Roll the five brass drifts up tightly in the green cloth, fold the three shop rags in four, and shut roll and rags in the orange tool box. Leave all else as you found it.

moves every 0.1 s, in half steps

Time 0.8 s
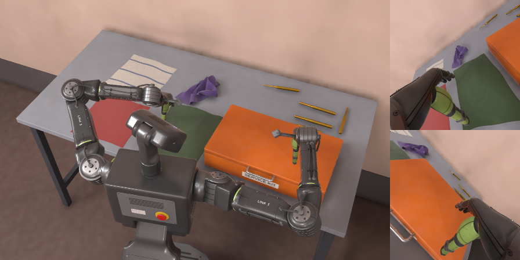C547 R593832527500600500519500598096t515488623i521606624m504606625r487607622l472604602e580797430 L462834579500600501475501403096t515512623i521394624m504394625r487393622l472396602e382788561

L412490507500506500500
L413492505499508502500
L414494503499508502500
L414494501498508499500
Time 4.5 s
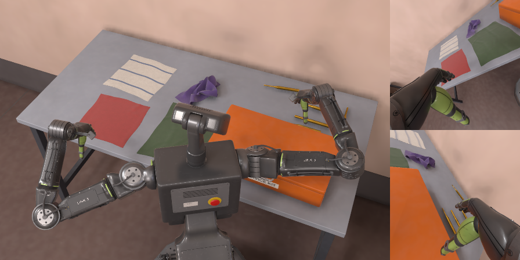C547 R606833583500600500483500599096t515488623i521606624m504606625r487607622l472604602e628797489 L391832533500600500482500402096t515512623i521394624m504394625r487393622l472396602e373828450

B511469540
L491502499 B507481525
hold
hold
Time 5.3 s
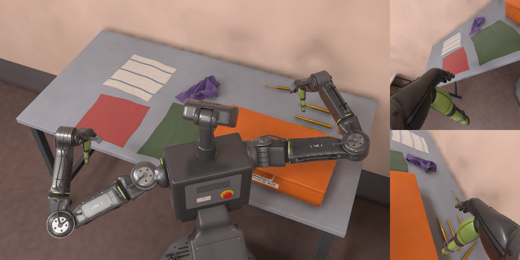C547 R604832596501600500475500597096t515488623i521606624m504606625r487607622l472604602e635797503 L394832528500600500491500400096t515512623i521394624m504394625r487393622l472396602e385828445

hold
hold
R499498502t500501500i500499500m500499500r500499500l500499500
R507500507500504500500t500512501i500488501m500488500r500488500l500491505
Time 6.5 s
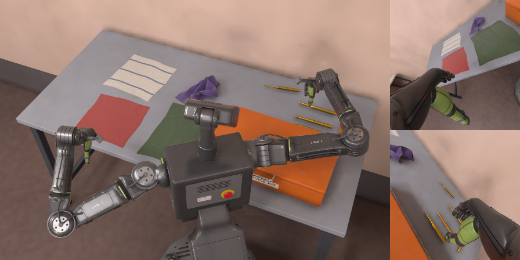C547 R619837604499600496502504600045t515517624i521576626m504577625r488577622l473579609e635796509 L394832528500600500491500400096t515512623i521394624m504394625r487393622l472396602e385828445

R525524517498522499500t500503500i500496500m500495500r500496500l500496500
R520526514497522500500t500503500i500496500m500495500
R515526510497520500500t500499500i500499500m500500501
R509526509498520499500t500499500i500501500m500499500
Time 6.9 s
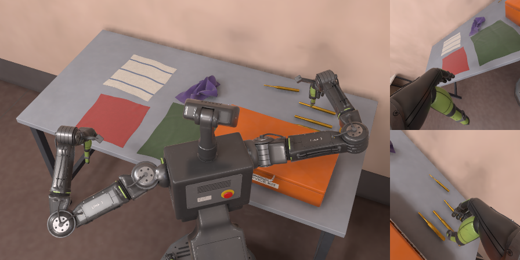C547 R623843606498600494518506598036t515522624i521572625m504574625r488573622l473575609e635796511 L394832528500600500491500400096t515512623i521394624m504394625r487393622l472396602e385828445

R504528505498520499500i500501500
R500532503498514499500
R499536502498508499500m500499500
R499540502500506500500
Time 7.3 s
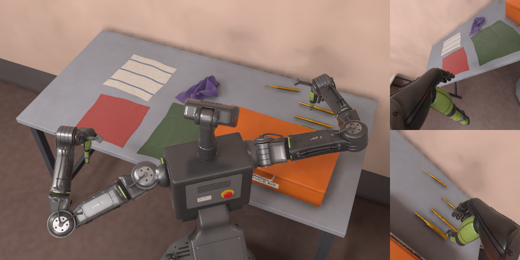C547 R624850607498600493529507596036t515522624i521573625m504573625r488573622l473575609e635795513 L394832528500600500491500400096t515512623i521394624m504394625r487393622l472396602e385828445

R499544502500508500500i500499500
R499550502500508500500
R499554502500506500500
R499556502500506500500
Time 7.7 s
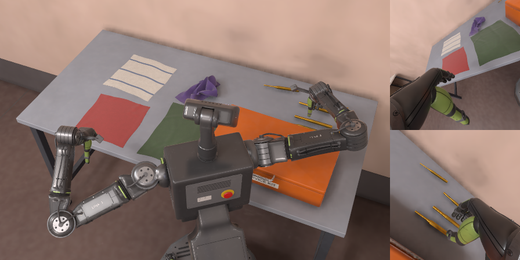C547 R624860607498600494534507594035t515522624i521572625m504573625r488573622l473575609e635796514 L394832528500600500491500400096t515512623i521394624m504394625r487393622l472396602e385828445

R499558502500508500500
R499554502500506500500
R496546502500504500500
R499536502500504500500
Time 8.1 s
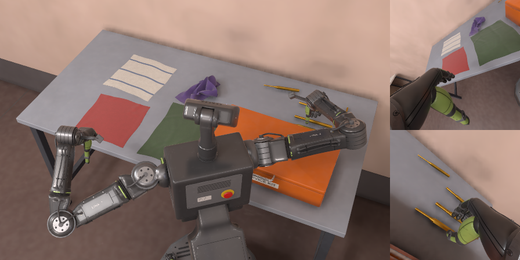C547 R624872607497600494538507592035t515522624i521572625m504573625r488573622l473575609e636798518 L394832528500600500491500400096t515512623i521394624m504394625r487393622l472396602e385828445

R500526500
R499512502
hold
hold
hold
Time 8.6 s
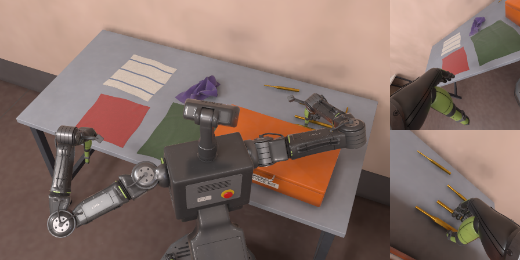C547 R624876607497600494539507592035t515522624i521572625m504573625r488573622l473575609e636799519 L394832528500600500491500400096t515512623i521394624m504394625r487393622l472396602e385828445

hold
hold
hold
R498498503
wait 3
R500504500
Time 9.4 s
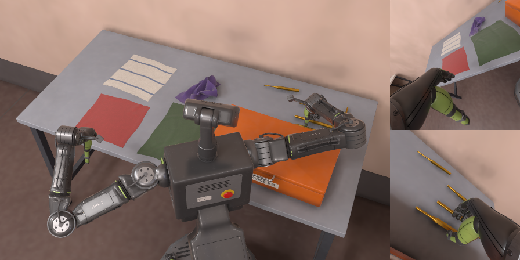C547 R624875607497600494539507592035t515522624i521572625m504573625r488573622l473575609e636799519 L394832528500600500491500400096t515512623i521394624m504394625r487393622l472396602e385828445

R500510500
R499516502
R499518502501502498500
R498520499
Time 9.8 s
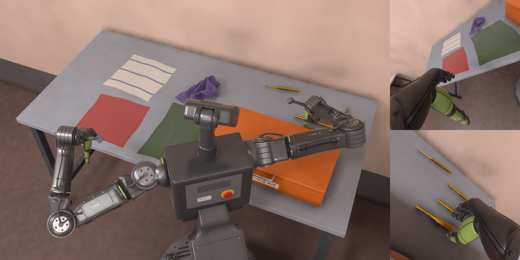C547 R624879607498600494540506592035t515522624i521572625m504573625r488573622l473575609e636800520 L394832528500600500491500400096t515512623i521394624m504394625r487393622l472396602e385828445

R498522499
R497522500
R497520500
R497518500
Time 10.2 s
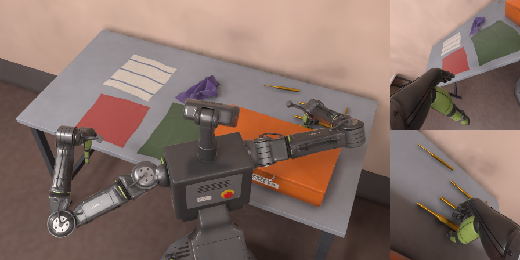C547 R624884606498600494540506592035t515522624i521572625m504573625r488573622l473575609e636801521 L394832528500600500491500400096t515512623i521394624m504394625r487393622l472396602e385828445

R500514500501500498500
R500510500
R499508502
R499504502
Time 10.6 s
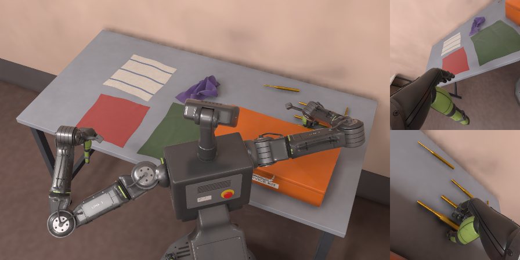C547 R624886606498600495540505592035t515522624i521571625m504572625r488573622l473575609e636802522 L394832528500600500491500400096t515512623i521394624m504394625r487393622l472396602e385828445

Ri500501500
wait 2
Rt500504500i500496500m500495500r500495500l500496500
hold
Rt500504500i500495500m500495500r500495500l500495500
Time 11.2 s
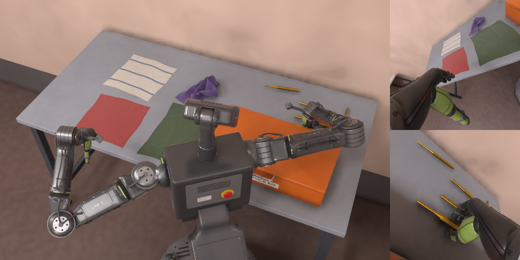C547 R624886606498600495540505592029t515525624i521569625m504568625r488568622l473571609e636802522 L394832528500600500491500400096t515512623i521394624m504394625r487393622l472396602e385828445

Rt500504500i500495500m500495500r500495500l500495500
Ri500495500m500495500r500495500l500495500
Rt500503500i500495500m500495500r500494500l500495500
Rt499503500i500495500m500495500r500494500l500495500
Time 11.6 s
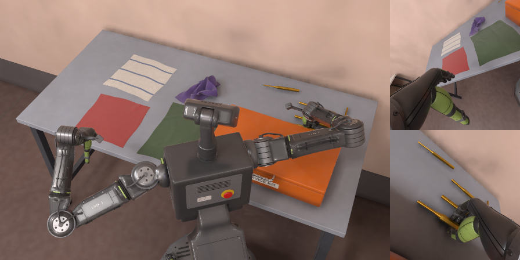C547 R624886606498600495540505592019t516528624i521564625m504562625r488562622l472565609e636802522 L394832528500600500491500400096t515512623i521394624m504394625r487393622l472396602e385828445

Rt499504500i500495500m500495500r500494500l500495500
Rt500504500i500495500m500495500r500494500l500495500
Rt500504500i500495500m500500499r500494500l500494500
Rt500499500i500494500r500500499l500494500
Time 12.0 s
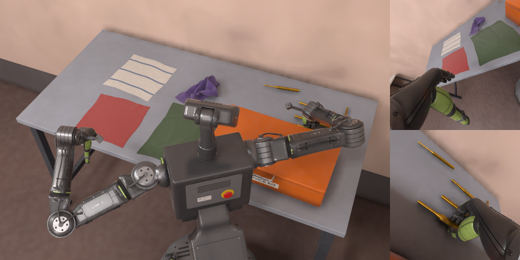C547 R624886606498600495540505592013t515530625i521559626m504559626r487557622l472559609e636802522 L394832528500600500491500400096t515512623i521394624m504394625r487393622l472396602e385828445

Rt500505499i500498499m500498499r500498499l500495500
Rt501514496i500494497m500495499r500497499
Rt502522493i499491496m500493499r500498499
Rt502523492i499490496m500494498r501497499
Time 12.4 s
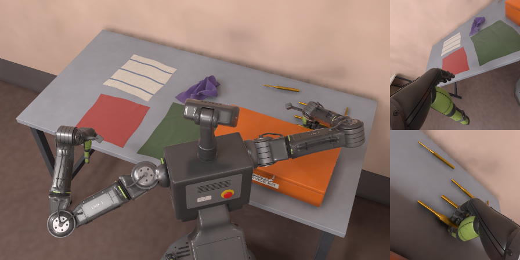C547 R624886606498600495539505592011t515532624i521558625m504558625r487556622l472554609e636802522 L394832528500600500491500400096t515512623i521394624m504394625r487393622l472396602e385828445

Ri499489496m500494498
Rm501493497
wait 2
R500496503
R500490503
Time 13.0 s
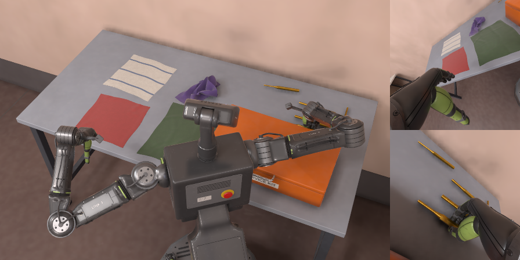C547 R624886606498600495539506592010t515532624i521558625m505558625r488556622l472554609e636802522 L394832528500600500491500400096t515512623i521394624m504394625r487393622l472396602e385828445

R500480503
R499474502
R499472502
R498470503
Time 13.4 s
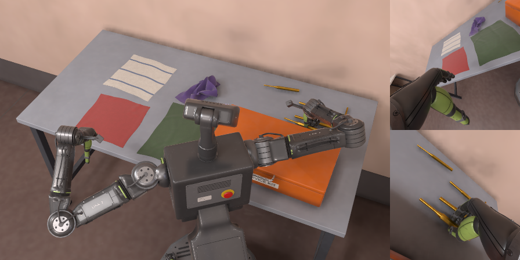C547 R624882606498600495540505592010t516533624i521558625m505557625r488555622l472554609e636800521 L394832528500600500491500400096t515512623i521394624m504394625r487393622l472396602e385828445

R499474504
R500480503
R500484503
R499488502
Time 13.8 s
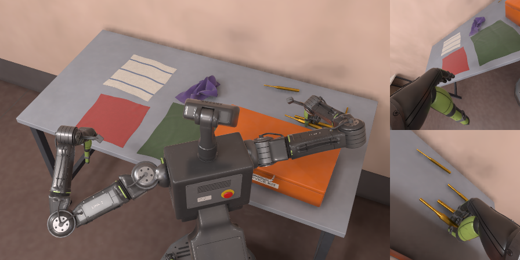C547 R624877607498600495540505592010t516533624i521558625m505557625r488555622l472554609e636799519 L394832528500600500491500400096t515512623i521394624m504394625r487393622l472396602e385828445

hold
hold
hold
R498474503
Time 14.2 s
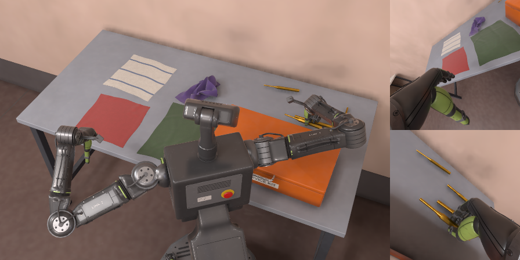C547 R624876607498600495540506592010t516533624i521558625m505557625r488555622l472554609e636799519 L394832528500600500491500400096t515512623i521394624m504394625r487393622l472396602e385828445

R497444505503500500500
R492416504504500498500
R485400507504500498500e499492480
R480406511504500498500
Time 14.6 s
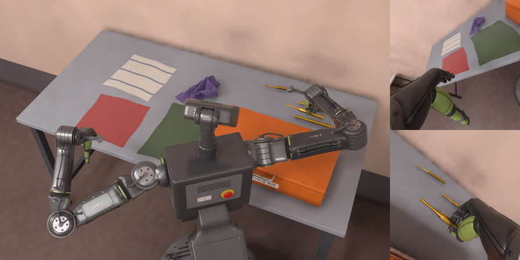C547 R622858608499600498540502592010t516533624i521558625m505557625r488555622l472554609e636796515 L394832528500600500491500400096t515512623i521394624m504394625r487393622l472396602e385828445

R478424511504500498500
R470454511
R463474511
R450486509t500521493m500492497r500498499
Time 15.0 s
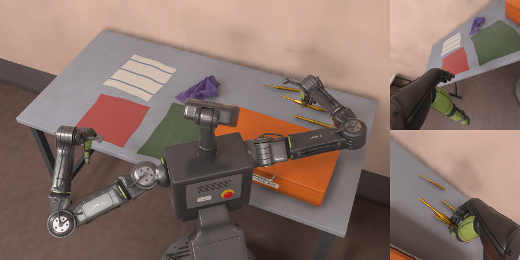C547 R615849610500600499540501592010t516533624i521558625m505557625r488555621l472554609e636798517 L394832528500600500491500400096t515512623i521394624m504394625r487393622l472396602e385828445

R438488505
R426488501
R414490501
R406490498
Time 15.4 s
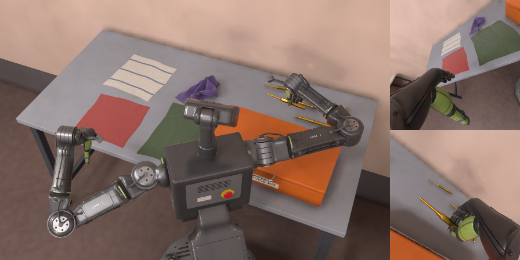C547 R598847610500600499540500592010t516533624i521558625m504557626r488555621l472554609e636804526 L394832528500600500491500400096t515512623i521394624m504394625r487393622l472396602e385828445

R399492497
R394494494500500500500
R391494492e445602620
R386492491e430572620
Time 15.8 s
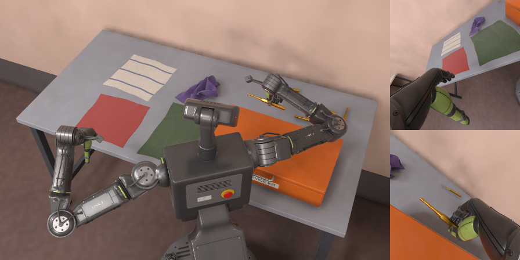C547 R575846608500600500540500592010t516533624i521558625m504557626r488555621l472554609e629825548 L394832528500600500491500400096t515512623i521394624m504394625r487393622l472396602e385828445

R385492490500498500500e426526609
R393494488e440476585
R404494486e450446568
R411494484500500500500m500492495r500499500e447436561
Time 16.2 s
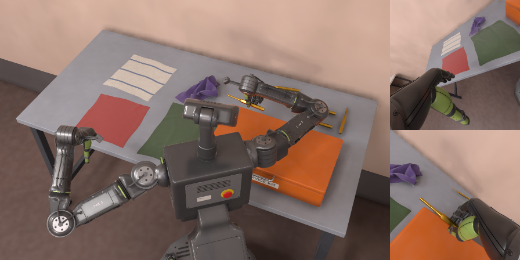C547 R553845606500600500540500592010t516533624i521558625m504557626r488555621l472554609e615823568 L394832528500600500491500400096t515512623i521394624m504394625r487393622l472396602e385828445

R411496484e437438558 Le500502500
R408498482500500500500e428442557
R406500480e422444552
R404500476e409438546
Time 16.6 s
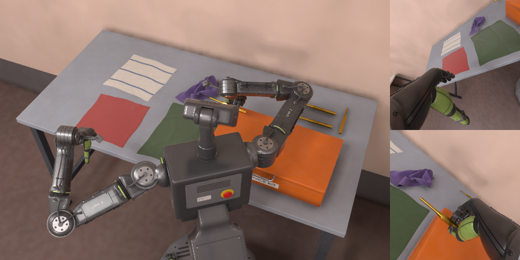C547 R532846602500600500540500592010t516533624i521558625m504557625r488555621l472554609e600810580 L394832528500600500491500400096t515512623i521394624m504394625r487393622l472396602e385828445

R401500470e402434539
R401502467e394432528
R400504464t499521492i500489496e388428517
R403506464e389434508
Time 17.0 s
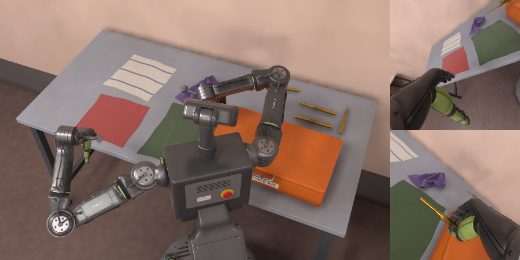C547 R513847596500600500540500592010t515532624i521558625m504557625r488555621l472554609e577795587 L394832528500600500491500400096t515512623i521394624m504394625r487393622l472396602e385828445

R407506466e390458503
R414508466e396488502
R420510468e404504501
R429510469e415506496
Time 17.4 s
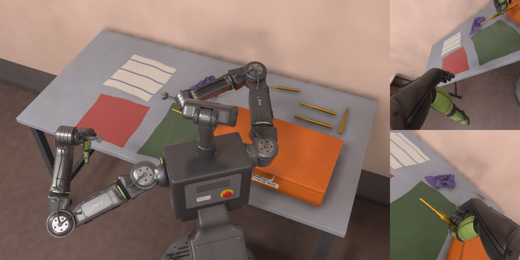C547 R491849588500600500540500592010t515533624i521558625m503557625r488555621l472554609e554790587 L394832528500600500491500400096t515512623i521394624m504394625r487393622l472396602e385828445

R438512473e424508493
R450520477e439510493
R459528481
R469546485
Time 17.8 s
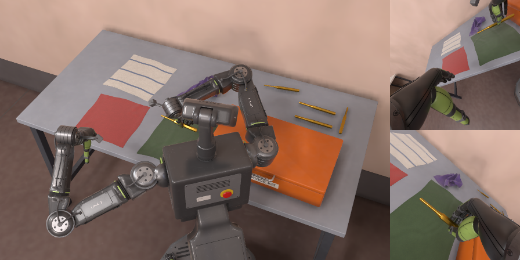C547 R481854583500600500540500592010t515533624i521558625m503557625r488555621l472554609e541792586 L394832528500600500491500400096t515512623i521394624m504394625r487393622l472396602e385828445

R472570488
R478582489
R484580491
R492564494e479560502
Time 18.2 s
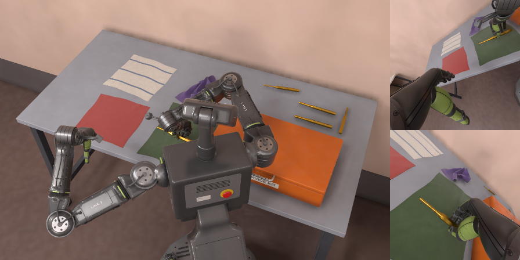C547 R475872581500600500540500592010t515533624i521558625m503557625r488555621l472554609e532803586 L394832528500600500491500400096t515512623i521394624m504394625r487393622l472396602e385828445

R496548495e489566505
R500528497e499544504
Re496520499
hold
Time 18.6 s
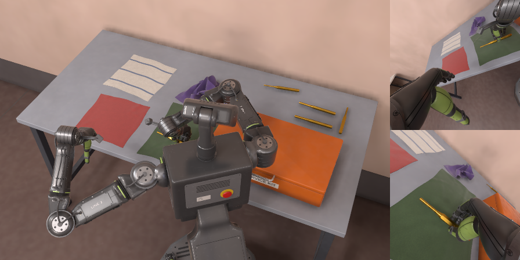C547 R475878581500600500540500592010t515533624i521558625m503557625r488555621l472554609e532813587 L394832528500600500491500400096t515512623i521394624m504394625r487393622l472396602e385828445

R501496498
hold
R503500500500498500500
R503502502
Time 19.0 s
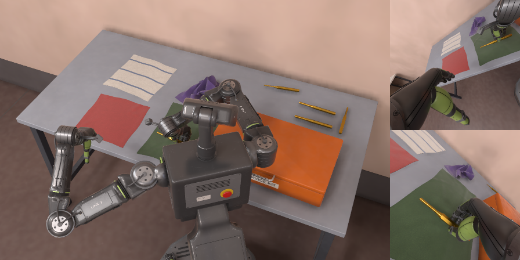C547 R475878581500600500539500592010t515533624i521558625m503557625r488555621l472554609e532813587 L394832528500600500491500400096t515512623i521394624m504394625r487393622l472396602e385827445

R503508502500496500500
R504514501500494500500
R506518499500494500500
R504518501500494500500
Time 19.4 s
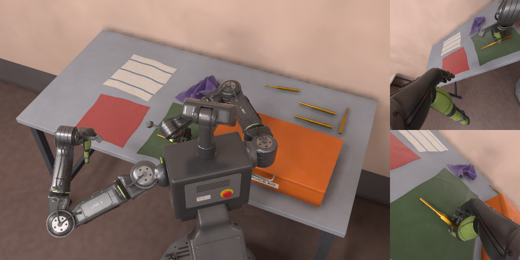C547 R475882581501600500535500594010t515533624i521558625m503557625r488555621l472554609e532814588 L394832528500600500491500400096t515512623i521394624m504394625r487393622l472396602e385827445

R504514501500494500500
R504512501499494502500
R504510501
R504506501500498500500t498520492m501491495
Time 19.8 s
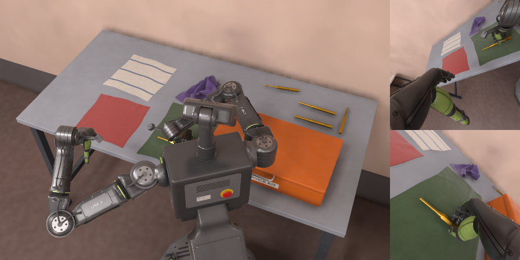C547 R476885581500600500532500595010t515533624i521558625m503557625r488555621l472554609e534816588 L394832528500600500491500400096t515512623i521394624m504394625r487393622l472396602e385827445

R503502500500498500500
hold
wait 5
R504496498
hold
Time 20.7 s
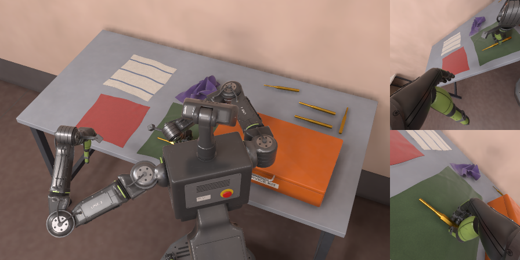C547 R476886581500600500531500595010t515532624i521558625m504557624r488555621l472554609e534816588 L394832528500600500491500400096t515512623i521394624m504394625r487393622l472396602e385827445

R503498500
hold
Rt499515496i500493498m501494498
Rt500504499i500498499m500498499r500499500
Rt500499500i500501500m500501500r500501500l500501500
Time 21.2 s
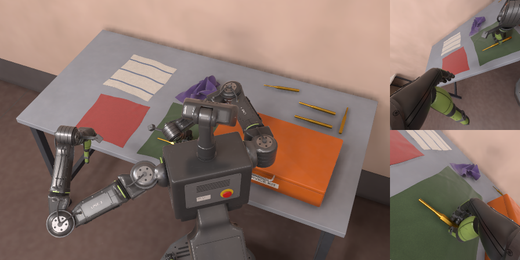C547 R476886581500600500531500595011t515531624i522558626m504557625r488555622l472554609e534816588 L394832528500600500491500400096t515512623i521394624m504394625r487393622l472396602e385827445

Rt500497500i500504500m500503500r500504500l500504500
Rt500495500i500507500m500507500r500507500l500506500
Rt500492500i500509500m500510500r500512500l500514500
Rt500496500r500510500l500510500
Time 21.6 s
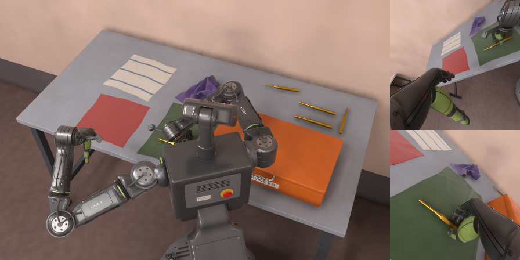C547 R476885581500600500531500595023t515526624i521565625m504564625r488562622l472562610e534816588 L394832528500600500491500400096t515512623i521394624m504394625r487393622l472396602e385827445

Rr500507500l501508500
Rl500504500
Rt500501500l500503500
hold
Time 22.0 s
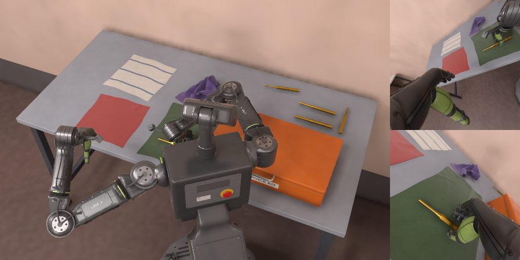C547 R476885581500600500531500595028t515525624i521569625m504568625r488569622l472570609e534816588 L394832528500600500491500400096t515512623i521394624m504394625r487393622l472396602e385827445

hold
R502480501t500497500i500503500m500503501r500503500l500503500
R502458501500502500500e498472499
R505436503m500503500e504450498
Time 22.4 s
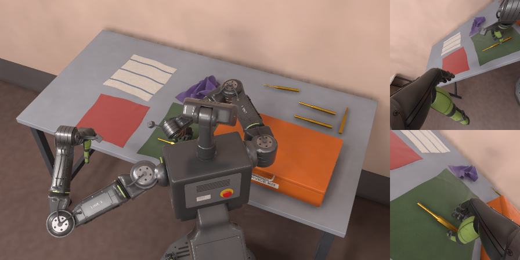C547 R476880581500600500532500595033t515523624i521571625m504571626r488571622l472573609e534813588 L394832528500600500491500400096t515512623i521394624m504394625r487393622l472396602e385827445

R509422504500504500500e506428495
R521414508500506500500e517410490
R534410514501506498500e531408490
R548416519501506498500e548414487
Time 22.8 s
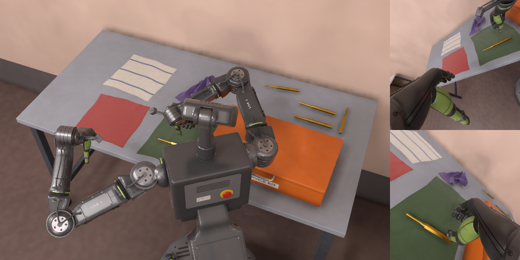C547 R481861584500600500536500593034t515522624i521571625m504572625r488572622l472573609e539796587 L394832528500600500491500400096t515512623i521394624m504394625r487393622l472396602e385828445

R557424523500506500500e561422487
R563442522498506499500e567448491
R564460520498504499500e568484501
R565474522e571502506
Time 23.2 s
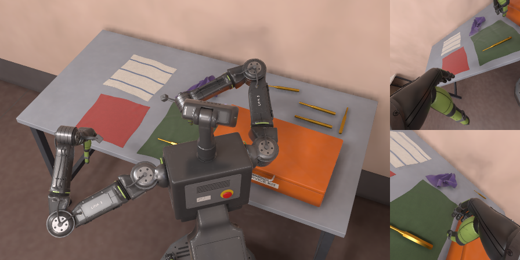C547 R495850588500600500539500592034t515522624i521571625m504572625r488572622l472573609e553785585 L394832528500600500491500400096t515512623i521394624m504394625r487393622l472396602e385828445

R570484522e575502501
R574488523
R580488522
R583488522
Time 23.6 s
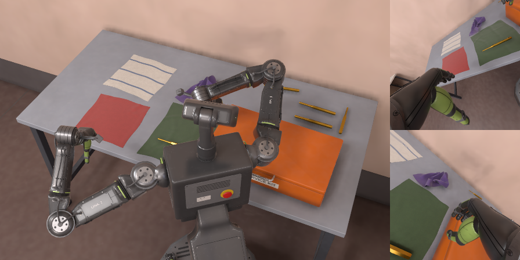C547 R511847593500600500539500592034t515522624i521571625m504572625r488572622l472573609e571786585 L394832528500600500491500400096t515512623i521394624m504394625r487393622l472396602e385828445

R587490522
R592492523
R594494522e598512461
R594494522
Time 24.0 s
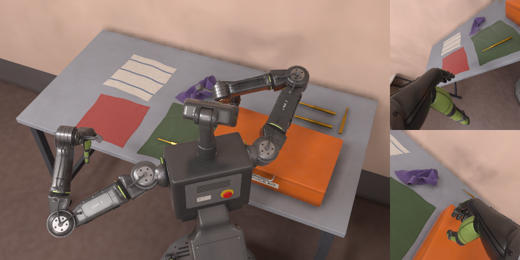C547 R528846597500600499539500592034t515522624i521571625m504572625r488572622l472573609e593788578 L394832528500600500491500400096t515512623i521394624m504394625r487393622l472396602e385828445

R594494522
R593496521
R593496521
R591496520
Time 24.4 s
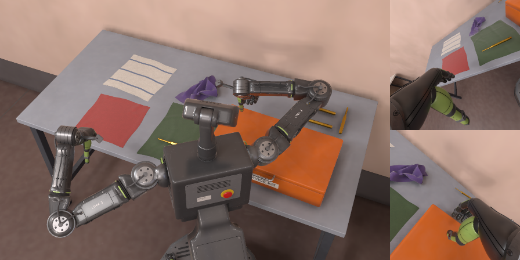C547 R550845602500600499539501592034t515522624i521571625m504572625r488572622l472573609e613796566 L394832528500600500491500400096t515512623i521394624m504394625r487393622l472396602e385828445

R589498519
R591500520
R593500521501502498500
R596502524
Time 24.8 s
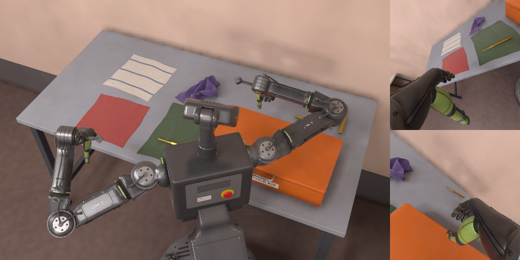C547 R570845606500600500539500592034t515522624i521571625m504572625r488572622l472573609e627806552 L394832528500600500491500400096t515512623i521394624m504394625r487393622l472396602e385828445

R599504523
R600504521
R600504521
R599504523
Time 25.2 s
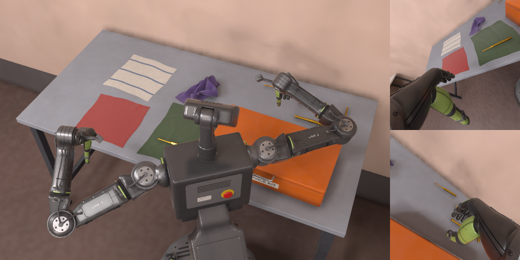C547 R592847611500600500540500592034t515522624i521571625m504572625r488572622l472573609e634815537 L394832528500600500491500400096t515512623i521394624m504394625r487393622l472396602e385828445

R597506522
R594508520e509530460
R589510519e505526469
R583512517500502500500e504522473
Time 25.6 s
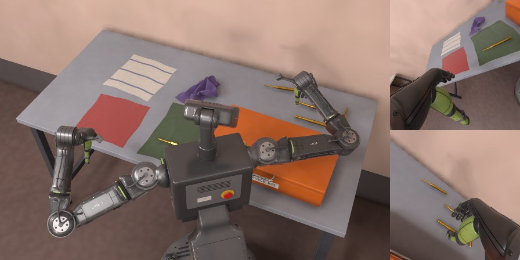C547 R612849615500600500540500592034t515522624i521571625m504572625r488572622l472573609e636821528 L394832528500600500491500400096t515512623i521394624m504394625r487393622l472396602e385828445

R576512514e502516480
R566514510
R559516507
R549520503
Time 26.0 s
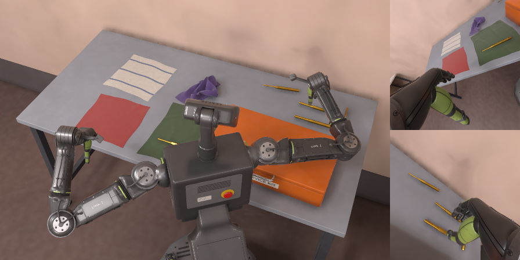C547 R627853617500600499540500592034t515522624i521571625m504572625r488572622l472573609e637824525 L394832528500600500491500400096t515512623i521394624m504394625r487393622l472396602e385828445

R540530502
R534552500
R529572501
R524580500e500514483
